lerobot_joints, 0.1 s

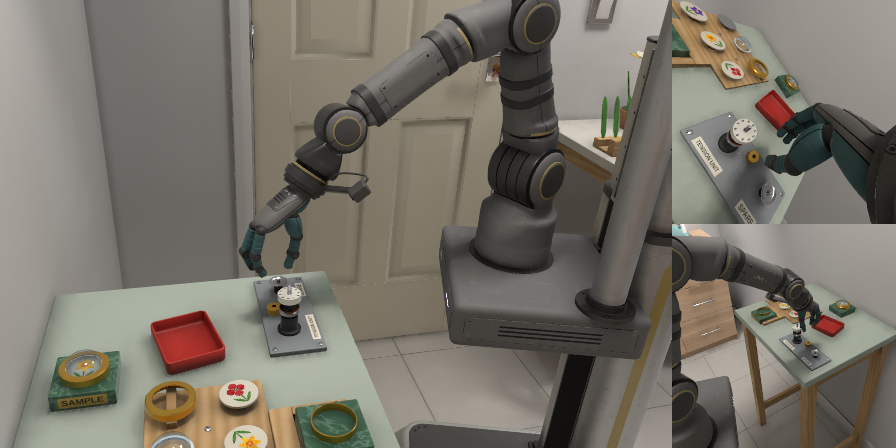R joints -42 9 -13 114 14 21 -16, 448 245 912, 0 0 -100, 83 56 0, 29, tips 13 19 104, 17 60 105, 3 60 105. Torso joints 468. Base. Camera 314 1001 1368, 6 -89 -45, -100 -8 4
{"j1.pos": -42.1, "j2.pos": 9.3, "j3.pos": -13.4, "j4.pos": 114.0, "j5.pos": 14.2, "j6.pos": 20.5, "j7.pos": -16.2, "grip.pos": 36, "thumb_x.pos": 12.6, "thumb_y.pos": 18.7, "thumb_z.pos": 104.1, "index_x.pos": 17.3, "index_y.pos": 60.5, "index_z.pos": 105.1, "middle_x.pos": 3.1, "middle_y.pos": 60.2, "middle_z.pos": 105.3, "t1.pos": 467.8, "forward.pos": 0.0, "left.pos": 0.0, "turn_left.pos": 0.0}

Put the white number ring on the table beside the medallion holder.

{"j1.pos": -42.6, "j2.pos": 8.7, "j3.pos": -13.9, "j4.pos": 113.3, "j5.pos": 13.1, "j6.pos": 21.9, "j7.pos": -15.1, "grip.pos": 36, "thumb_x.pos": 12.8, "thumb_y.pos": 18.8, "thumb_z.pos": 104.2, "index_x.pos": 17.3, "index_y.pos": 60.1, "index_z.pos": 105.0, "middle_x.pos": 3.2, "middle_y.pos": 60.2, "middle_z.pos": 105.4, "t1.pos": 467.7, "forward.pos": -0.1, "left.pos": 0.0, "turn_left.pos": 0.0}
